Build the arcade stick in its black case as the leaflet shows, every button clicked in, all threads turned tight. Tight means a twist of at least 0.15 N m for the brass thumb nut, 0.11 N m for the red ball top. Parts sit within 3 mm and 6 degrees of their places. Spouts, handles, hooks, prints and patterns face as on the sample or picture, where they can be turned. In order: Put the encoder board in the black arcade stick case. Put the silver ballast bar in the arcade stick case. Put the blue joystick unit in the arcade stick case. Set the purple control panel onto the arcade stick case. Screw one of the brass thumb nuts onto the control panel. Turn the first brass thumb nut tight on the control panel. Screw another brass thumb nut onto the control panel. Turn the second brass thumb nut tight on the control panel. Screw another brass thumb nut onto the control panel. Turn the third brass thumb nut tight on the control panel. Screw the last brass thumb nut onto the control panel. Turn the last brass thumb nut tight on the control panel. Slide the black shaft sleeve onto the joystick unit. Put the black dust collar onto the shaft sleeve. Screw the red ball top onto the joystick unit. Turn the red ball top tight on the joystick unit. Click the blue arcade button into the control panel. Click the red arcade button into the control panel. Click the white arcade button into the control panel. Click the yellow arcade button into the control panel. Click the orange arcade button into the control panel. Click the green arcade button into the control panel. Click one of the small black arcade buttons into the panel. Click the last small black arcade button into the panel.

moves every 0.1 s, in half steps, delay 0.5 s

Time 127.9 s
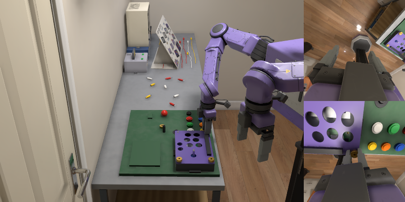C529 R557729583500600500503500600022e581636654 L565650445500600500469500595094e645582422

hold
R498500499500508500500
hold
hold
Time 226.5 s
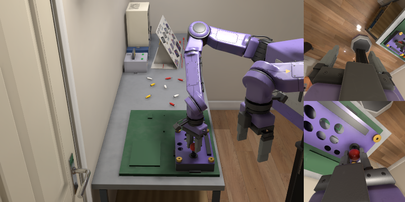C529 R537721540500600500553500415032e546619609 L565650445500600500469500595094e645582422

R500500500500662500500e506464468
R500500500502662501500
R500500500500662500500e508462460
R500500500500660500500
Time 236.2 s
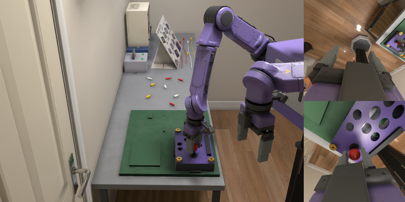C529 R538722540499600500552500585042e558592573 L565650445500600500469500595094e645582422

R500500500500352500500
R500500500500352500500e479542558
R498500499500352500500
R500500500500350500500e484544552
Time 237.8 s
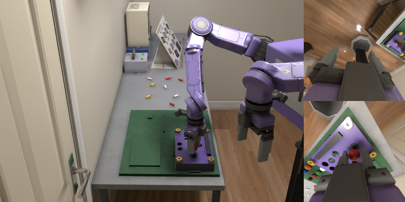C529 R538722540500600500464500407042e547615606 L565650445500600500469500595094e645582422

hold
hold
hold
R500500500500548500460e500496497
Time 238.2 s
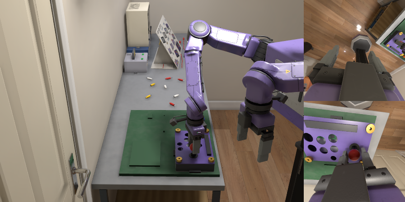C529 R537722540500600500533500406042e546618608 L565650445500600500469500595094e645582422

R500500500500598500460
R500500500500636500490e502476483
R500500500502652501490
R500500500502656501490e502470476
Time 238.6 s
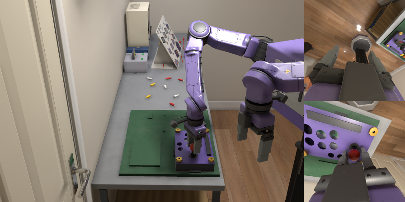C529 R538722540500600500539500408042e546619608 L565650445500600500469500595094e645582422

R500500503502658501500
R500500503500658500500
R500500503500658500500e507462464
R500500500500658500500
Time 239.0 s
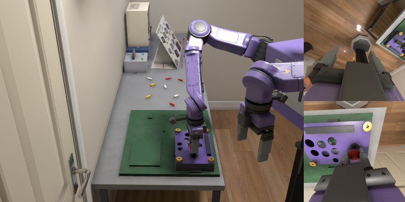C529 R537722540500600500489500401033e546615606 L565650445500600500469500595094e645582422

R500498500500658500500e511460457
R500498500500658500500
R500498500500658500500e515460449
R500500500500660500500
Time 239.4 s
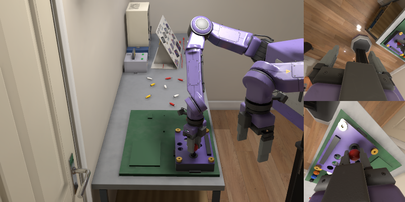C529 R538722540500600500417499444032e547610601 L565650445500600500469500595094e645582422

R500500500500660500500
R500500500500658500500e525460437
R500498500499656502500
R500498500499642502500e525470443
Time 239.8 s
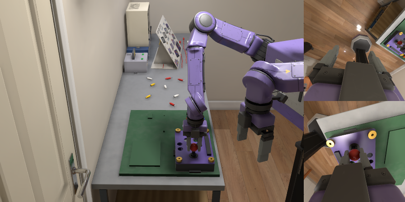C529 R538722540500600500404500528032e549603593 L565650445500600500469500595094e645582422

R500498500499624502500
R499498502500602500500
R497498500500586500500
R497498500500578500500
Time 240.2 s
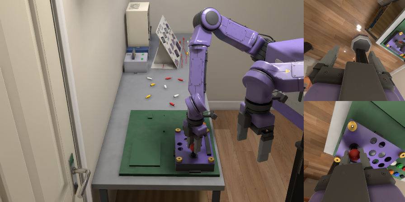C529 R538722540500600500461500592032e553596583 L565650445500600500469500595094e645582422

R498500499500572503500
R500500500500558503500
R500500500500492500500
hold
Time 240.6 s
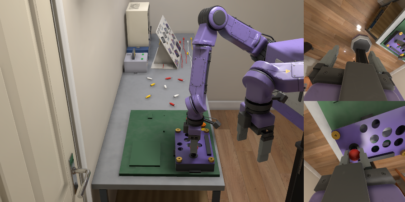C529 R538722540500600500528500596032e556593576 L565650445500600500469500595094e645582422

R500500500
hold
hold
R500500500500496500510
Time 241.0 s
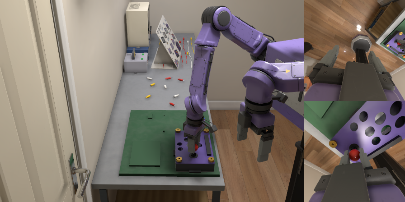C529 R538722540500600500559500581033e559592571 L565650445500600500469500595094e645582422

R500500500498498499509
hold
hold
R502496501
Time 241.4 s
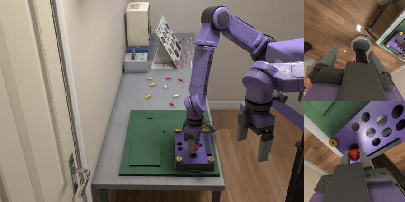C529 R537722540500600500549500587032e558592572 L565650445500600500469500595094e645582422

R502482501
R502466501
R502452504502498501500e516470530
R502446513502496501500e519466540
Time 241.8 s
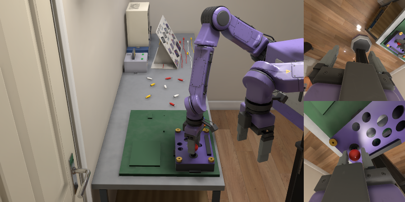C529 R537722540500600500548500588041e557592573 L565650445500600500469500595094e645582422

R507454541500492500500e520466554
R516468574500488500500e521468565
R524488610501484498500
R532504635501482498500
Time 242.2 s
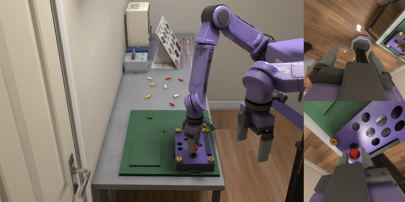C529 R538719540500600500548500588041e559589576 L565650444500600500469500595094e645582422

R534518651500482500500
R536526655500482500500
R537532656500482500500e512500579
R537534656501482498500e509508579
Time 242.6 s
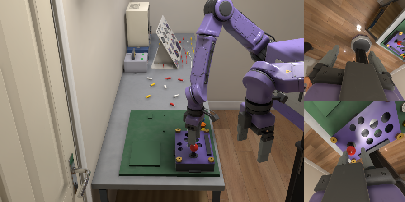C529 R539712548500600500544500590041e562584585 L565650444500600500469500595094e645582422

R537538656501482498500
R536542658501482498500
R535544656500482500500
R534548653500482500500
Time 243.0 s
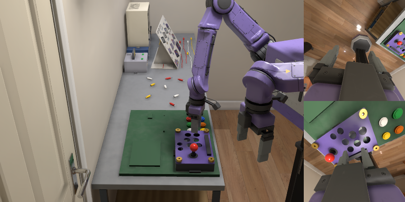C529 R545715574500600500533500594041e565582598 L565650445500600500469500595094e645582422

R533550649503482500500e509542587
R532554638503484500500
R525550612503484500500
R517546581503488500500
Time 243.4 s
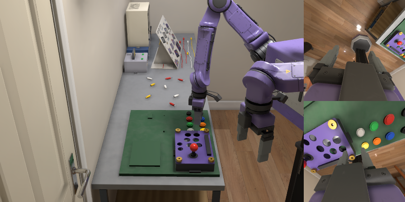C529 R549721596501600499525501597041e566585611 L565650445500600500469500595094e645582422

R509534548503492500500
R503522524
hold
R499504504
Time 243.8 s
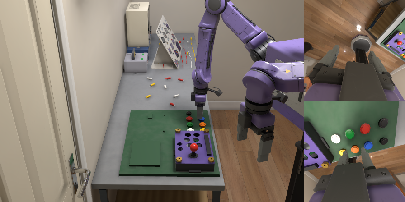C529 R555729619501600499515501599041e568592626 L565650445500600500469500595094e645582422

R500502503
hold
hold
hold
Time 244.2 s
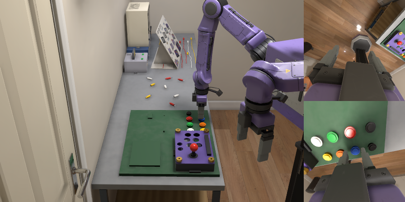C529 R556735627501600500511500599041e566596627 L565650445500600500469500595094e645582422

R506506500500500500488e478504473
R508512499e454512440
R508518499e445520432
R504520498e455524445
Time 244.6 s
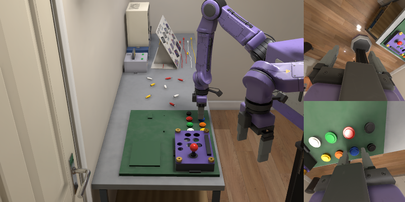C529 R556735627501600500511500599041e565596626 L565650445500600500469500595094e645582422

Re472518468
R501508498499500502500
hold
hold
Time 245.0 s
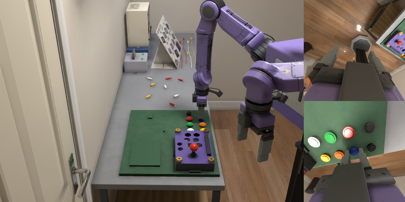C529 R557736627501600500511500599029e560598620 L565650445500600500469500595094e645582422

hold
hold
R502502501500500500471
hold
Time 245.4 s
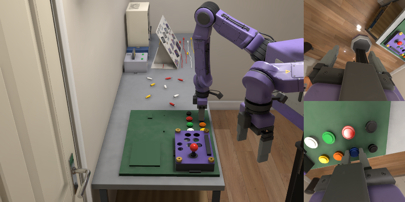C529 R557738627500600500511500599029e556600615 L565650445500600500469500595094e645582422

hold
R500502500
hold
hold
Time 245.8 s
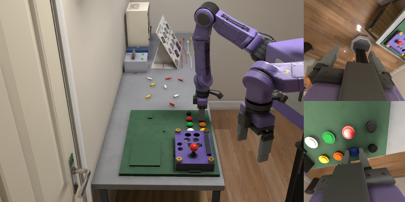C529 R557738627500600500511500599029e556600615 L565650445500600500469500595094e645582422

R500492500
R502476501e543470548
R500456494
R497442482
R494438452
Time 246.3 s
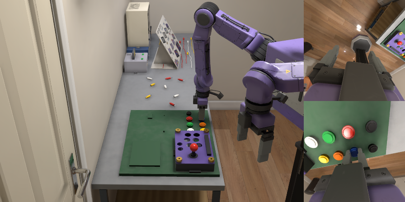C529 R558738627500600500511500599023e555600614 L565650445500600500469500595094e645582422

R485438416
R478442381501500498500
R476448356
R477456343
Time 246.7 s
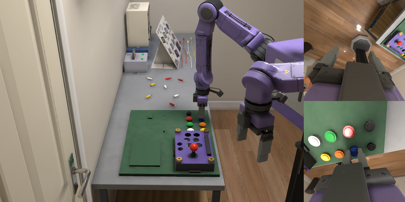C529 R557733626500600500511500599023e564594623 L565650445500600500469500595094e645582422

R476464337e492474408
R476472337e491486418
R476480334e486496422
R473490337e480508419
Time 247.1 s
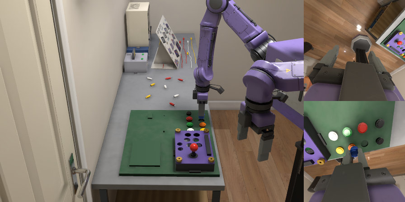C529 R554723610500600500511500599023e567585614 L565650445500600500469500595094e645582422

R474502340e474518417
R478518363e471528420
R487530399e472534428
R492534438e476532445
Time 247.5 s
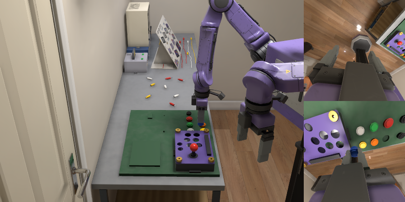C529 R550718585500600501511499599023e566581599 L565650445500600500469500595094e645582422

R495528469e483524464
R498518487e490516481
R498510496e495508490
R498506499e497504495
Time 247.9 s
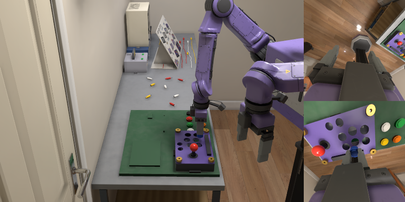C529 R547719562501600501511499599023e562585585 L565650444500600500469500595094e645582422

Re497502497
hold
hold
hold
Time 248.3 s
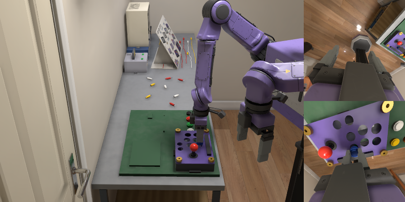C529 R546723558501600500511500599023e559588581 L565650445500600500469500595094e645582422

hold
R494502500
R493504499
R494510500
R497512500
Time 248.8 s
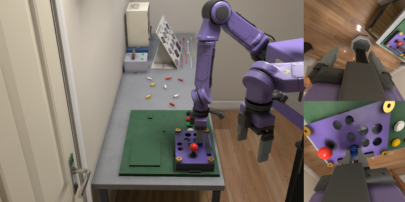C529 R546723558500600500511500599023e559588580 L565650445500600500469500595094e645582422

R500514500
R500514500
R500516500
R500516500
R500516500
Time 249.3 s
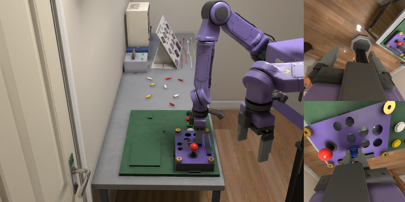C529 R545724558501600500511500599023e558589580 L565650445500600500469500595094e645582422

R500514500
R500514500
R500514500
R500518500
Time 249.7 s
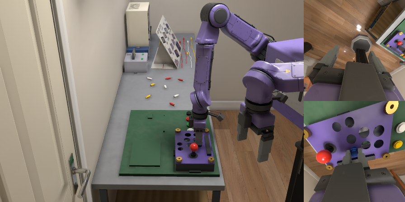C529 R545727558501600500511500599023e557591578 L565650445500600500469500595094e645582422

R500522500
R500528500
R500528500
R500530500
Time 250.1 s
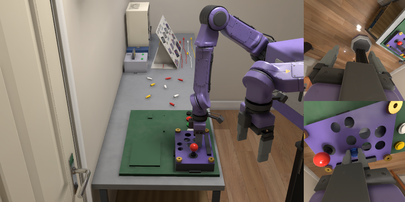C529 R545728558500600500511500599023e557592576 L565650445500600500469500595094e645582422

hold
R496502499
R497502500
hold
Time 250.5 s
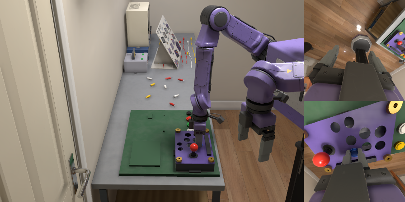C529 R545729558500600500511500599023e556593576 L566650445500600500469500595094e645582422

hold
L500500500
hold
R498502499500500500510
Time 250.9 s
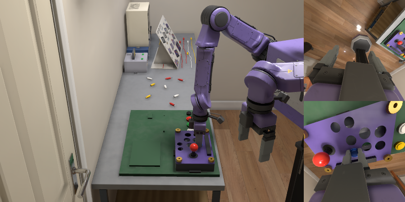C529 R545729558500600500511500599023e556593576 L566650445500600500469500595094e645582422

R498502499500500500506
hold
hold
R502500501
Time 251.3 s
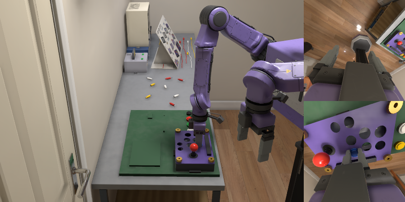C529 R545729558501600500511500599023e556593577 L566650445500600500469500595094e645582422

R500488506
R499478520
R497472553500496500500
R496476591500494500500
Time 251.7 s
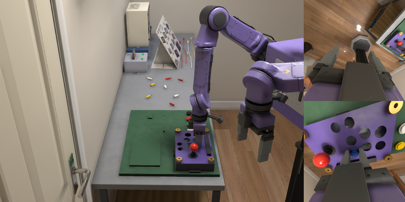C529 R545729558501600500511500599029e556593576 L565650445500600500469500595094e645582422

R496486628500494500500
R495496654500494500500
R494506666500492500500e513502635
R495512672500492500500e523514651
R493518674500492500500e535524659
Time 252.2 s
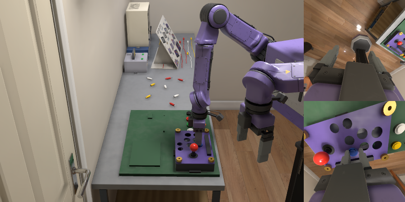C529 R544726563500600500510500599029e558589583 L565650444500600500469500595094e645582422

R496524673502492501500e546534655
R497532666503492500500
R497536651503492500500
R498540619
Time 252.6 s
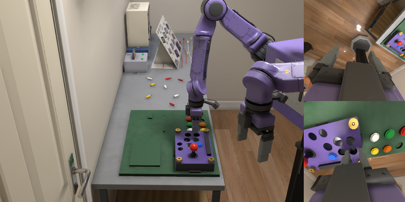C529 R543725587500600499506501600029e560589605 L565650445500600500469500595094e645582422

R499538584503494500500
R498530548
R499520523
hold
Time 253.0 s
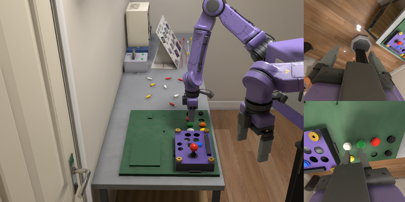C529 R542729614500600499502501600029e568595629 L565650445500600500469500595094e645582422

R500504503500500500500
hold
hold
hold
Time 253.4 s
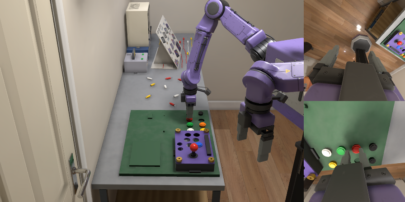C529 R542734627500600500499500600029e570601636 L565650445500600500469500595094e645582422

R500508500
R500514500e495514503
R500518500e492516503
R499516502e493514502
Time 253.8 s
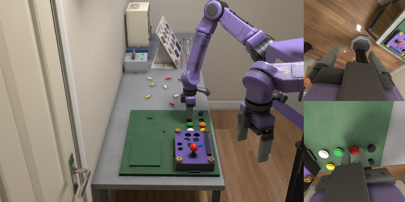C529 R542735627500600500499500600029e570601636 L565650445500600500469500595094e645582422

R499512502e494510500
Re497506500
hold
hold
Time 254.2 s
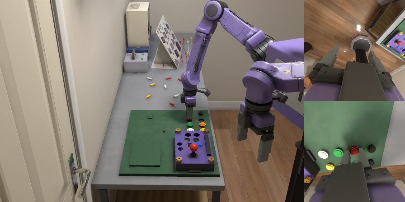C529 R542737627500600500499500600029e569603637 L565650445500600500469500595094e645582422

hold
R500502500500502500471
hold
hold
